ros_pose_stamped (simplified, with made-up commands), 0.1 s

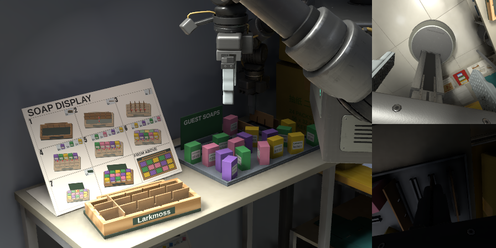R 270 -811 68, 0 -2 -100, -69 -72 1, 2. L 313 50 428, 0 0 -100, 0 -100 0, 110. Base. Camera 259 1253 821, 11 -92 -36, -99 -11 -2
right_pose: {position: {x: 0.2702, y: -0.8114, z: 0.0679}, orientation: {x: 0.927, y: -0.374, z: 0.005, w: 0.006}}
right_gripper: {position: 0.0017}
left_pose: {position: {x: 0.3134, y: 0.0503, z: 0.4277}, orientation: {x: -1.000, y: -0.001, z: 0.001, w: 0.000}}
left_gripper: {position: 0.1100}
base: {forward: 0.0000, left: 0.0000, turn_left: 0.000}

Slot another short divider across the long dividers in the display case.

right_pose: {position: {x: 0.2739, y: -0.8024, z: 0.0995}, orientation: {x: 0.927, y: -0.374, z: 0.003, w: 0.004}}
right_gripper: {position: 0.0000}
left_pose: {position: {x: 0.3129, y: 0.0505, z: 0.4278}, orientation: {x: -1.000, y: -0.001, z: 0.000, w: 0.000}}
